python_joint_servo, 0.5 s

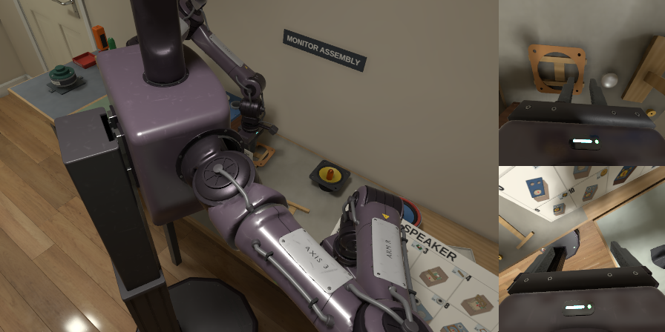R joints 109 83 -128 133 -74 -11 138, 302 -312 192, 0 0 -100, 0 -100 0, 110. L joints 84 58 -125 104 -52 -12 -106, 387 295 60, 0 0 -100, -86 -51 0, 30. Torso joints 870. Base. Camera -76 -562 979, 33 62 -71, 89 -46 2
right.servo_j([1.896, 1.457, -2.228, 2.327, -1.299, -0.201, 2.402])
right.gripper.move(0.110)
left.servo_j([1.466, 1.005, -2.175, 1.807, -0.905, -0.209, -1.851])
left.gripper.move(0.030)
torso.move(0.870)
base.move(0.000, 0.000, 0.000)

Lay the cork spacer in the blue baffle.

right.servo_j([1.896, 1.458, -2.228, 2.328, -1.300, -0.201, 2.402])
left.servo_j([1.378, 0.948, -2.182, 1.710, -0.813, -0.212, -1.877])
